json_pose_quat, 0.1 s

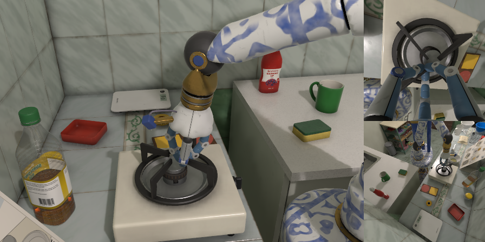R 347 307 124, 19 6 -98, 73 -67 10, 1, tips 0 -8 145, 9 4 144, -5 5 145. Camera -135 630 552, 72 -48 -50, -56 -83 -1
{"arm": {"position": [0.347, 0.307, 0.124], "rotation": [0.010, 0.908, 0.406, 0.100], "gripper": 0.001, "thumb": [0.000, -0.008, 0.145], "index": [0.009, 0.004, 0.144], "middle": [-0.005, 0.005, 0.145]}}

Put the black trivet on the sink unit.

{"arm": {"position": [0.348, 0.306, 0.156], "rotation": [0.010, 0.908, 0.406, 0.101], "gripper": 0.029, "thumb": [0.000, 0.017, 0.127], "index": [-0.017, -0.008, 0.123], "middle": [0.020, -0.020, 0.118]}}
